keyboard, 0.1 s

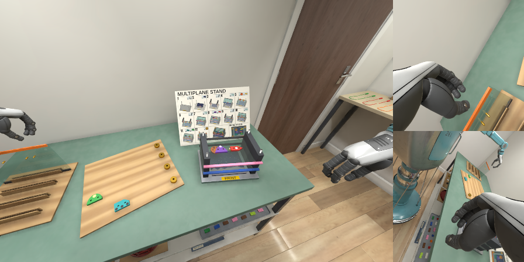R 390 326 204, 0 100 0, -100 0 4, 26, tips 16 26 125, 24 67 126, 6 68 126. L -642 331 380, -13 99 -4, 1 -4 -100, 16, tips 16 -33 124, 24 -65 125, 7 -62 125. Base. Head 4 39. Camera 558, 0 63 77, 100 0 0

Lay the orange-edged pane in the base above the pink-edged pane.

R> x1 L> a13 f6 s7 q4 j1 z3 thumb 0 3 1 middle 0 -2 1
